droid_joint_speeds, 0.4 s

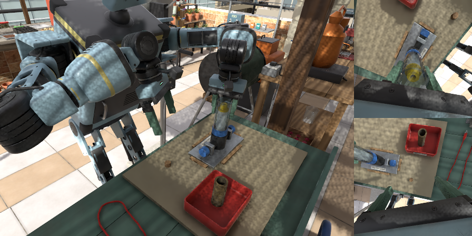R joints 113 39 -68 126 -96 99 61, 432 -121 211, 30 13 -94, 39 -92 0, 110. L joints 123 28 -90 97 -81 93 -5, 495 102 167, 0 0 -100, -96 -27 0, 54. Torso joints 430. Base. Camera 806 -527 566, -53 65 -53, 76 65 4

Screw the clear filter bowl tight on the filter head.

[-0.02, 0.00, -0.01, 0.01, -0.02, -0.01, 0.00, 0.00, -0.06, 0.00, 0.04, 0.00, -0.04, 0.02, -2.08, 0.60, 0.006, 0.000, 0.000, 0.000]
